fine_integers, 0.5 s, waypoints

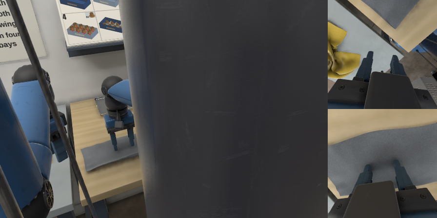R 465 0 20, 0 0 -100, 1 -100 0, 51. L 386 201 108, 0 0 -100, -87 -50 0, 41. Base. Camera -201 89 500, 83 -32 -47, -38 -92 -5
46522,-9,2017,31406,132,-67,5077,38647,20089,10812,-27161,15731,7,4125,0,0,0

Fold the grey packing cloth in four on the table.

46484,-46,1294,31421,130,-21,5077,38623,20085,10818,-27161,15733,6,4125,-1,7,2
